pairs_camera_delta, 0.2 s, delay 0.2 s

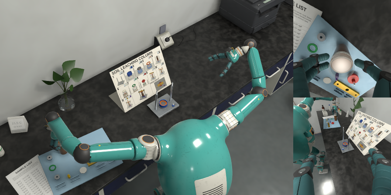R 429 -191 1917, -81 53 24, -32 -75 58, 126, tips 0 -75 146, 12 74 147, -12 74 147. L -495 261 1798, -2 65 76, 38 -70 61, 57, tips 0 37 136, 12 -37 136, -12 -37 137. Base. Camera 2467, 2 -65 -76

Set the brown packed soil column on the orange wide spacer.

L: position x=+0 y=+0 z=+0 grip=-12 thumb thumb_x=+0 thumb_y=-5 thumb_z=-6 index index_x=+0 index_y=+8 index_z=-5 middle middle_x=+0 middle_y=+8 middle_z=-6 | base forward=+0 left=+0 turn_left=+0.0
